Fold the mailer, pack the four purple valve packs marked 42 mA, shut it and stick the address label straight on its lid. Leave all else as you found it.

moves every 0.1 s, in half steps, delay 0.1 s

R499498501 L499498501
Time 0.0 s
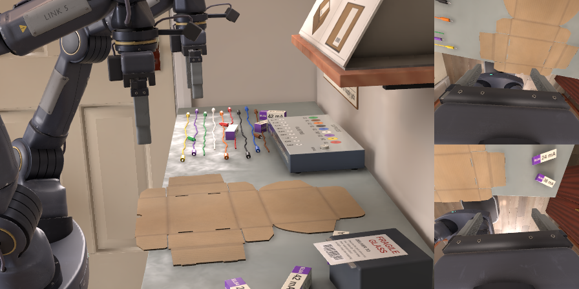C515 R470563500500600500515500401110e397532509 L485565590500600500516500401110e422539624

B499495499
B496484498
B492468496
R496500496 B488455494
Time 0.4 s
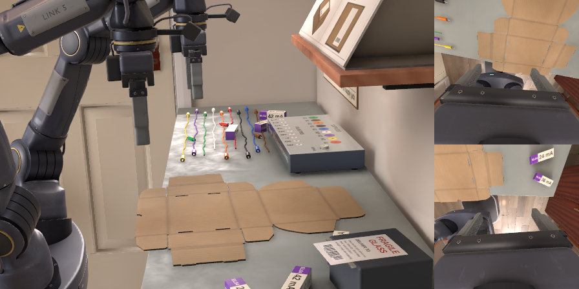C515 R469563493500600500515500401110e396532502 L485565584500600500515500401110e422539617

B486448492
L497500500 B486446492
B487450493
B490461495
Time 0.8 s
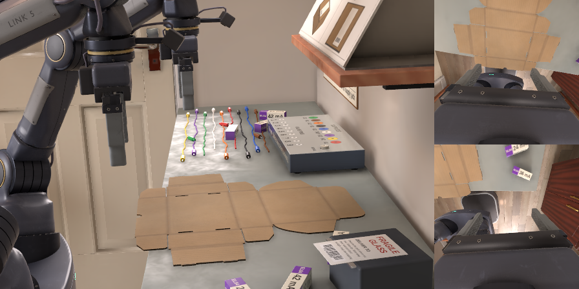C515 R464563467500600500513500401110e392532479 L482565557500600500513500401110e420539593

B494474496
hold
hold
hold
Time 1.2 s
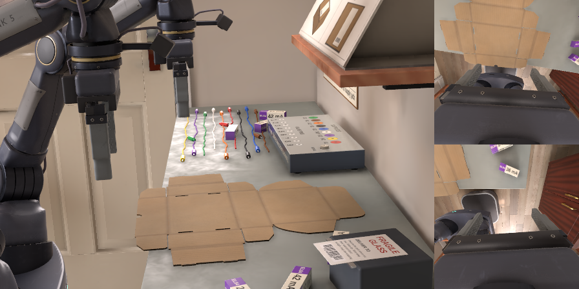C515 R463563461500600500512500401110e391532472 L482565551500600500512500401110e420539586

hold
hold
hold
hold
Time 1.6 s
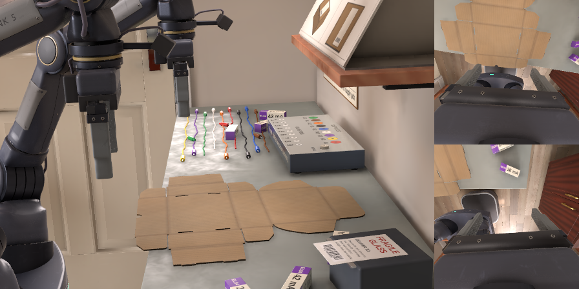C515 R463563460500600500512500401110e391532473 L481565550500600500512500401110e420539586

R500500506500500500460 L499500504500500500460
R515512522500500497460 L503510520500500497460
R532526542500500494460 L510522539501500496460
R553540567500500494500 L522538570500500494460
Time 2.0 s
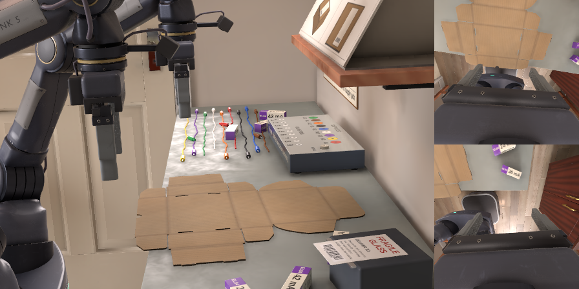C515 R467566465502600500512500401096e392532472 L482567554501600501512500401091e418537589

R569550585501500493460 L529550591500500492460
R577558596501500490460 L532558602500500489460
R577560596501500487460 L531558601501500490460
R577558593501500490460 L529556600501500490460
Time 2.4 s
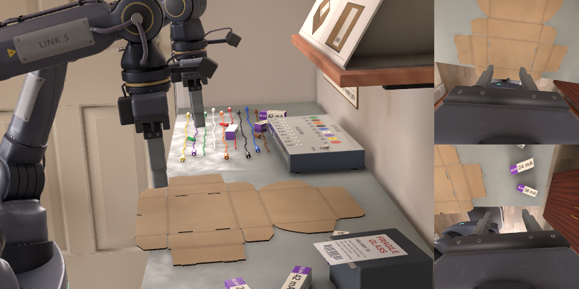C515 R482578483508600501512500401053e401532473 L489579574508600501512500401043e413534602

R577558593501500490460 L531554598501500490460
R577558593503500489461 L531554598501500490471
R579558594503500489500 L531556598501500490500
R579558594501498490500 L531558601501498490500
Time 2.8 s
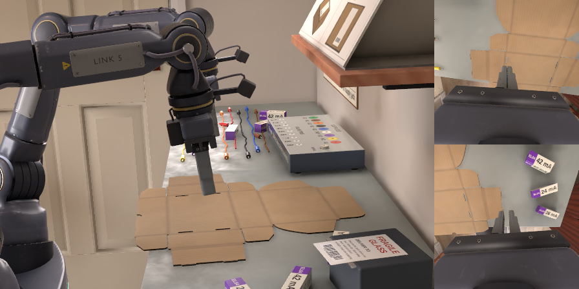C515 R499590503514599502512500401000e416534476 L496591595514599501512500401000e411534611

R574556590500500489500 L529556600501498490500
R557542571501500490500 L523540574500500492500
R542530551501500493500 L514526549501500493500
R525516526 L506512525
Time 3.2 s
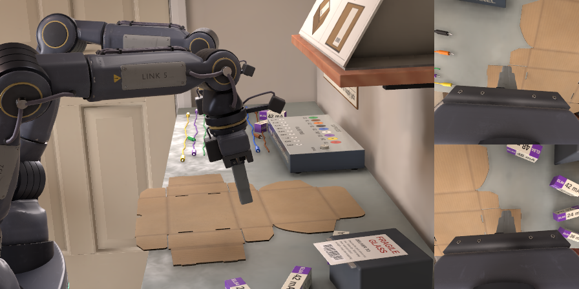C515 R512601520520598502512500401000e430538483 L501601612521598502512500401000e411535617

R510506510 L502504510
R500500503
hold
hold
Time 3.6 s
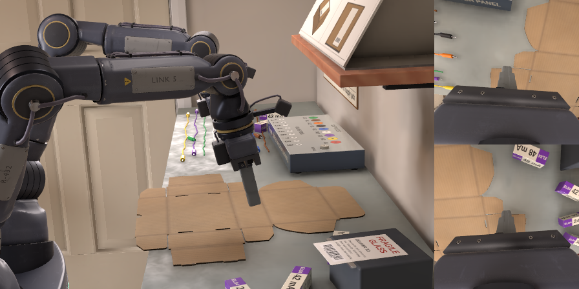C515 R513601520520598502512500401000e431539484 L502601613521598502512500401000e411535617

R499498499
hold
L497500500
R497498500
hold
R496498499
hold
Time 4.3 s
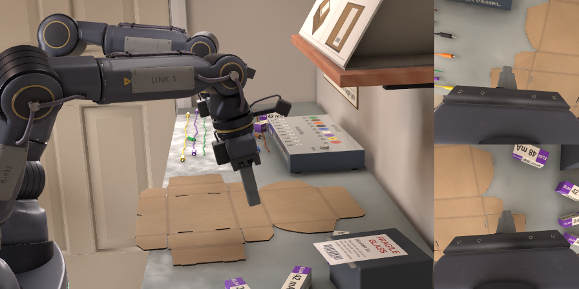C515 R513601520520598502512500401000e431539484 L501602613521598502512500401000e411535617

hold
hold
R503528497 L506528497500502500500
R508560494501502499500 L513558493
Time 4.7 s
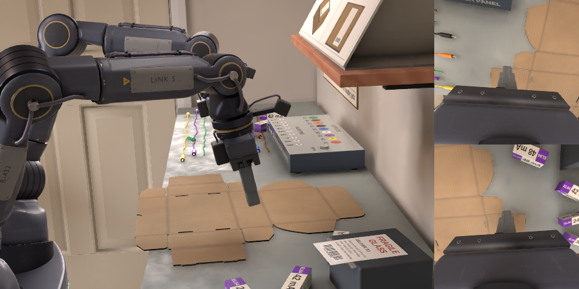C515 R513605520520598502512500401000e431539484 L502606612521598502512500401000e412535617

R511582494 L517582491500502500500
R508580494 L514580491
R504560496 L507560496
R500534497 L501536499
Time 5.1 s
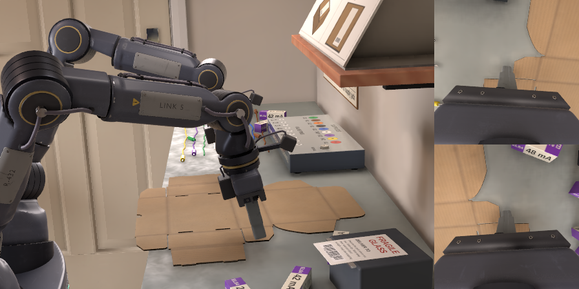C515 R515619519521598503511500401000e435541483 L505620611520598502511500401000e418538616

R497512500 L497512500
L497508500
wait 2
R496502507499500501500 L498506493
R496500513 L500502489
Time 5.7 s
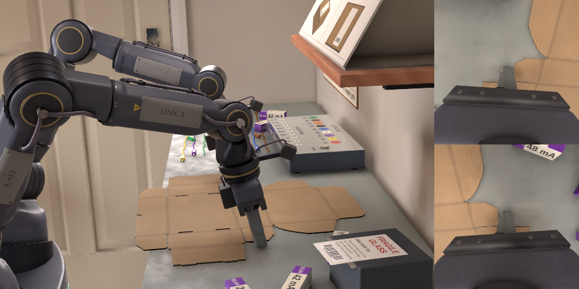C515 R515620519521598503511500401000e435541484 L505620611521598502511500401000e419538616

R495498517 L500502483
R496498516 L500500483
R497492509 L500494486
R499482504 L500486492
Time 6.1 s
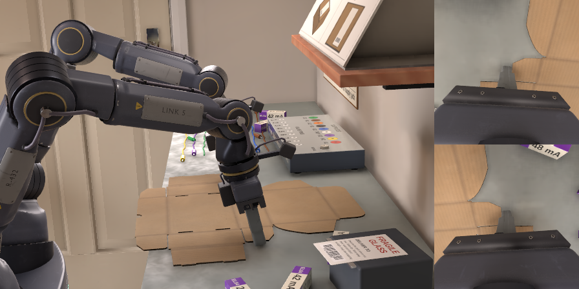C515 R515620521521598502511499401000e436542485 L505620609521598503511500401000e419538615

R497472506506500500500 L500474494496500499500
R496468510508500500500 L498468493490502499500
R496468513513500501500 L498468487487502499500
R498470514513500501500 L500470486487500499500
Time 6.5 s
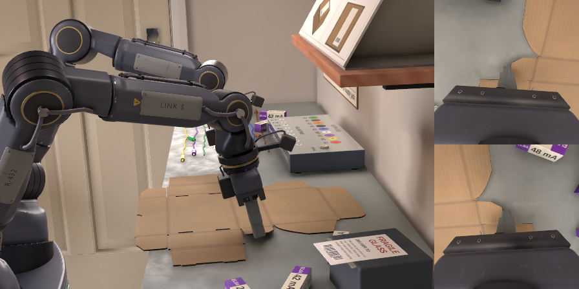C515 R515615522521598505511503401000e434541484 L506616608521598499511496401000e418538616

R500484494503500500500 L497484503496500499500
R501504476493500499500 L495504523506500500500
R501528473490500499500 L496528527511500500500
R500540483490500499500 L496542516510500501500
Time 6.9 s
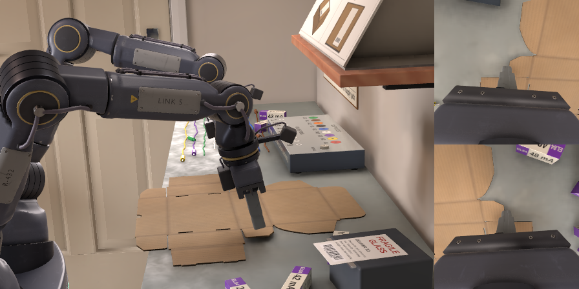C515 R515615519521598505511503401000e434541483 L505616611521598499511497401000e417537617

R499532501 L499532499
R496512516500500500500 L498512487
R496494516510500501500 L500492483491500497500
R498482514518500501500 L500480483480500498500
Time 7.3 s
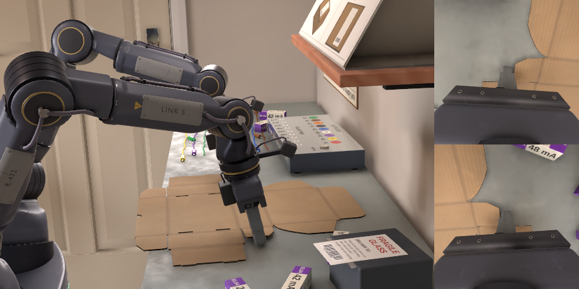C515 R515619521521598504511501401000e435541484 L505620609521598501511499401000e418538616

R498472517528500502500 L500470483472500498500
R496464527535500503500 L501464476465500497500
R494464536538500503500 L502464466462500497500
R494466544538500503500 L503468456462500497500
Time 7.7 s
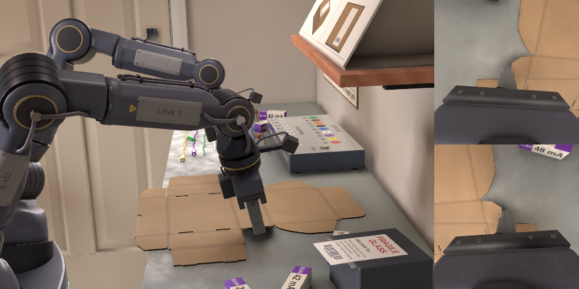C515 R515613524519595524510522403000e433541478 L506614606523595480511477403000e416538622

R493476551533498503500 L504476449469500498500
R494480547523500502500 L503480453479500496500
R493488548 L502488452489500497500
R491498550504500501500 L502498452
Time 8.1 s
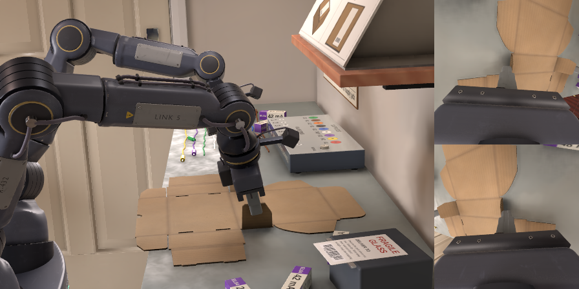C515 R514608534517589542510541409000e434542477 L507609596525589462510459410000e416539623

R491508550 L503510450
R494518547 L503518453
R495528543e520510511 L502528458
R494536536 L502536463
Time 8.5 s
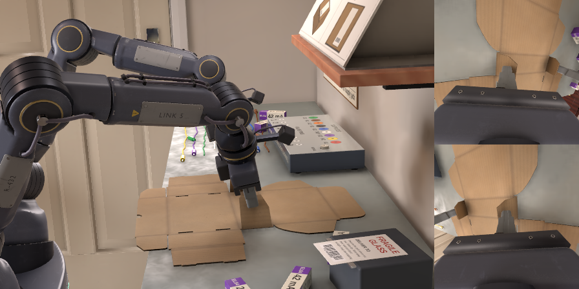C515 R512611544516589543510542410000e437543481 L508611586525589462510458410000e419539620

R496538524 L501538473
R498534514 L498534484
R499520507 L498520493
R499500499 L497502500
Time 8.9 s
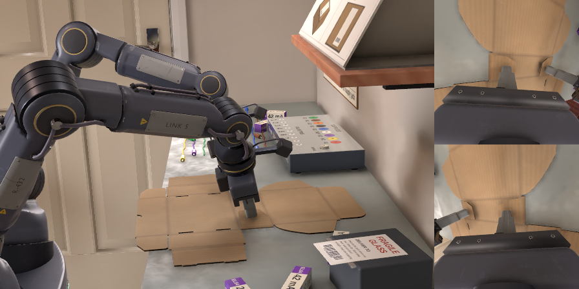C515 R512618549516589543510542410000e439544482 L508618582526589462510458410000e421540619

R499472480 L496474518
R502442458 L494444541
R504436438499500499500 L492438564
R502454431496498499500 L491454571503502500500
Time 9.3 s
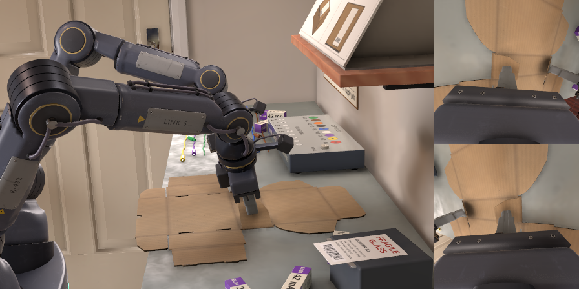C515 R512610543516589543510542410000e435543479 L508611587525589461510458410000e417539622

R499466443493488493500 L490468551504512498500
R489468468488476486540 L491472519507524496500
R473468479482462478540 L489466503508538491500
R454470484478450471540 L483460498511552488534
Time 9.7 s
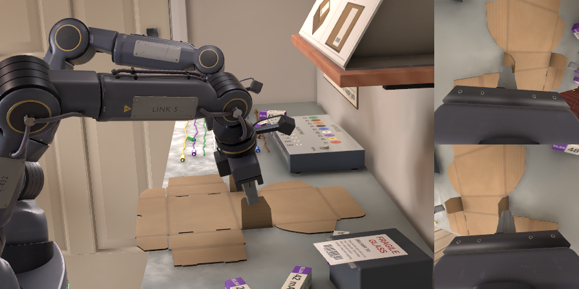C515 R512603532518590539524535409000e429540476 L506604596523590462498461408000e415538624

R440482496478446468540 L481470485512558487500
R430496510476446467530 L481482465514562485500
R421504519475444468500 L480494454514562485500
R417508523477444469500 L479496452512560487500
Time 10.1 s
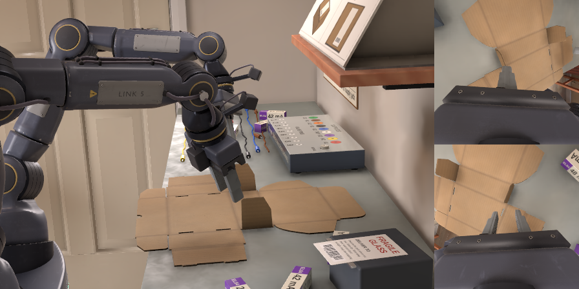C515 R496601533526591532567506426046e415535474 L502599590514592463450474417016e416539623

R410514528477444469500 L480498454512560487500
R405520534476444467500 L480502454512562487500
R403520535476444467500 L483514454512560487500
R403520535475444468500 L483528454512560487500
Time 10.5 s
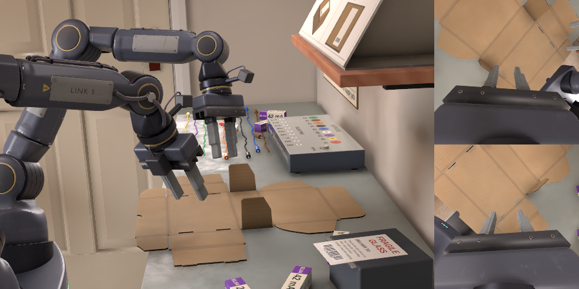C515 R480604538535589529587480456046e399532473 L499599581507594466420485441034e419540621

R403522535475444468500 L483542454514560485500
R409520535478446471500 L486548459511556486500
R426516529482456478500 L491540469508544488500
R450510518488472483500 L494526480506528494500
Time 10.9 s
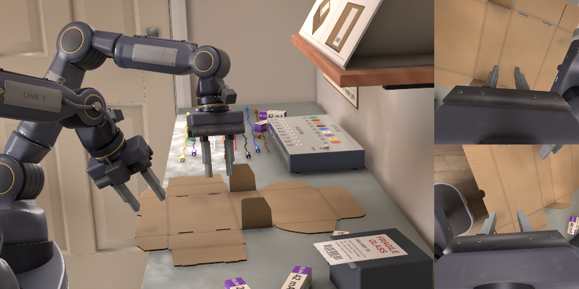C515 R460608546544585530589455498046e387532471 L496608572503596472402497479034e423541619

R471506511494484492500 L495514487503516497500e505500489
R486502506497492497500 L497504494501506499500
hold
hold
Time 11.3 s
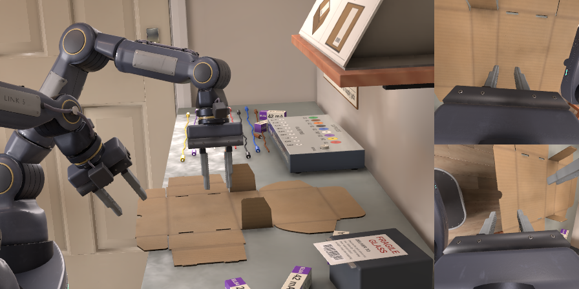C515 R455610548545584531586450510046e385532471 L496611569503597474401500489034e424541617

hold
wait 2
L497496500
hold
L497498500
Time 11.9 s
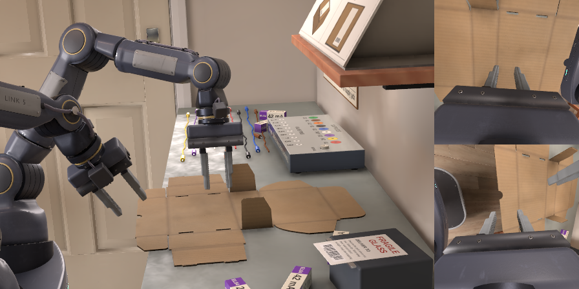C515 R455610548545584531586450510046e385532471 L495611570503597474401500489034e424541617

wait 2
R507512504 L497522500
R516528509500498500500 L496544502500498500500
R524544515 L499548501500496500500
R526548516501498499500 L497536500
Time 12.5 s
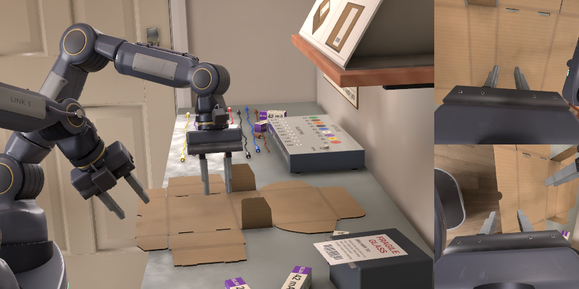C515 R457614549545584531586450510046e393532472 L495617570503597474401500488034e425542617

R520538514 L497524500
R512520508 L497514500
R509502503
R507490501
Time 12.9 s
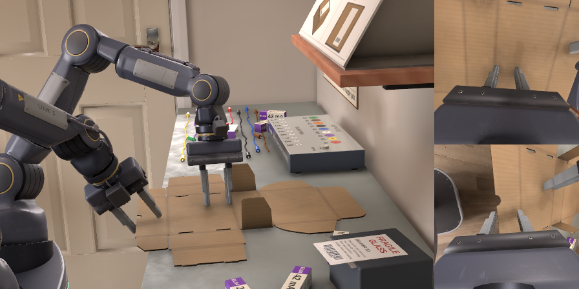C515 R462621551545583532586450511046e403532474 L495620570504596474401500487034e425542617

R507478501
R507468501
R514460502
R518456504
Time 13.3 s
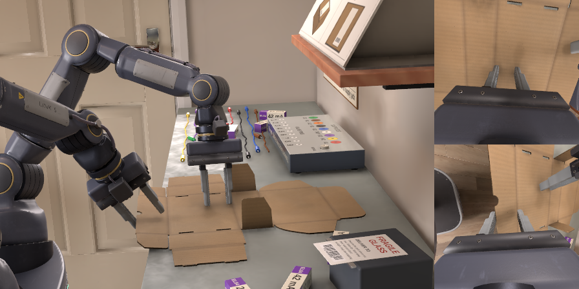C515 R462616551545584532586450511047e400532473 L495620570504596474401500487034e425542617

R530454506
R540456507
R545462507501500496500
R548472507501500490500
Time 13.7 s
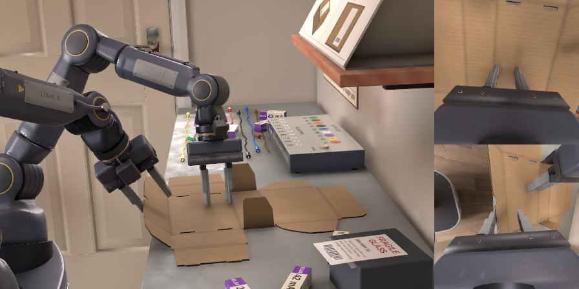C515 R468608552544584532586450511047e401532473 L495620570504596474401501487034e425542617

R548484507502500486500
R551494507502500483500
R550506506502500483500
R543512505502500483500
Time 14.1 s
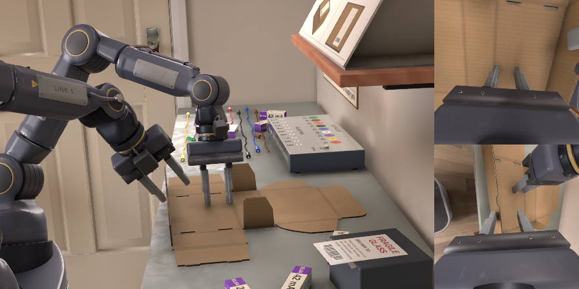C515 R478605554552579532581443511046e407532475 L495620570504596474401501487034e425542617

R523510502501500487500
R506502500500500497494
R491498497498502526500e525510491
R482498496493502554500
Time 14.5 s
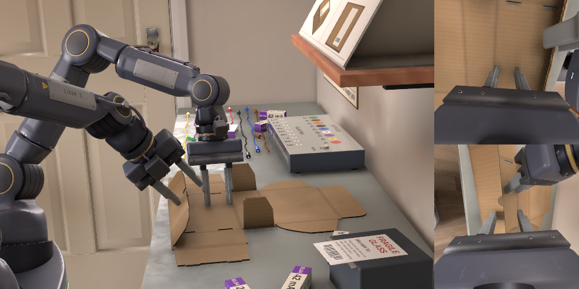C515 R482607554554578533579440510046e410533474 L495620570504596474401501487034e425542617

R465514497492500572500
R442536497491498585475
R443542496492498572460
R469524498497498538500
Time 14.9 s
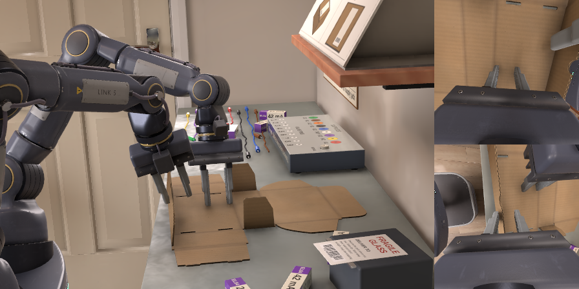C515 R473612553506596526599491512019e427539475 L495620570504596474401500487034e425542617

hold
hold
L494500503501500501466
L492476506
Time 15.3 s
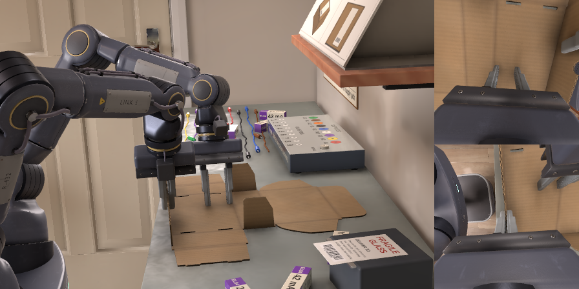C515 R471613553497597526599499513003e428540476 L495619570503597474401500487034e425542617

L486452517500486503500
L477438530496466507500
L469446542495448511500
L467458549496438516500
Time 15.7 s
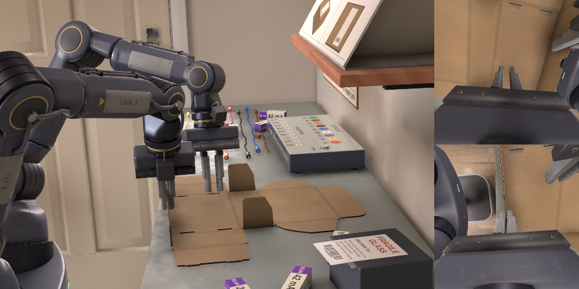C515 R471613553497597526599500513003e428540476 L491609576505596473406495465000e417538620

L463464550496432516500
L462466552496428516500
L456470549496430516500
L447478547495430517500
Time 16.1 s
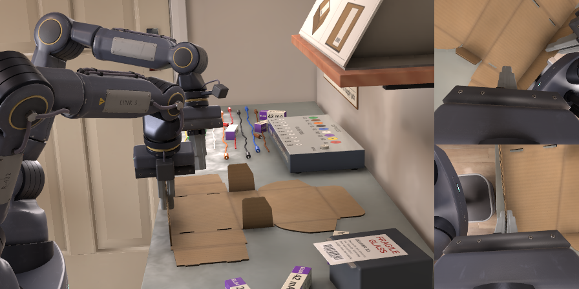C515 R471613553497597526599500513003e428540476 L484603585507596473432485429000e404534623

L435486543495428517500
L426492537496430516500
L424504533498432517500
L429524529496434516500
